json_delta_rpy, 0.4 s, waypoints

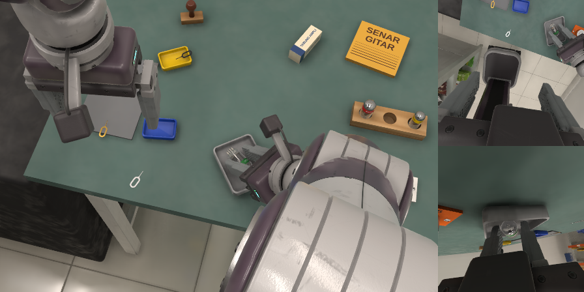R 498 -203 25, 47 53 -70, -74 67 1, 31. L 412 -43 330, 0 0 -100, 0 -100 0, 94. Camera 149 -190 821, 42 3 -91, 8 -100 0

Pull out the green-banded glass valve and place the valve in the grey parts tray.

{"right": {"position": {"x": -6.5, "y": -7.3, "z": 45.2}, "rotation": {"roll": 0.0, "pitch": -0.1, "yaw": -0.7}, "grip": 0.48}, "left": {"position": {"x": -0.1, "y": 0.2, "z": -0.1}, "rotation": {"roll": -0.1, "pitch": -0.1, "yaw": 0.0}}}
